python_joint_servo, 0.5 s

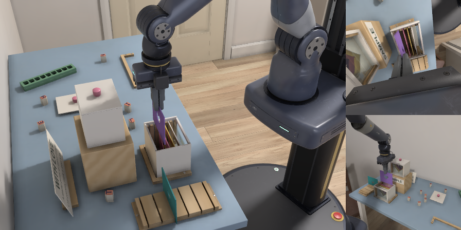R joints 10 30 88 0 62 -81, 496 -75 206, 0 0 -100, -95 32 0, 2. Torso joints 507. Camera 974 644 862, -46 -63 -62, -80 59 -1
arm.servo_j([0.171, 0.526, 1.528, 0.001, 1.084, -1.414])
arm.gripper.move(0.002)
torso.move(0.507)

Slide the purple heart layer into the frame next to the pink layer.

arm.servo_j([0.168, 0.597, 1.575, 0.001, 0.966, -1.411])
arm.gripper.move(0.000)
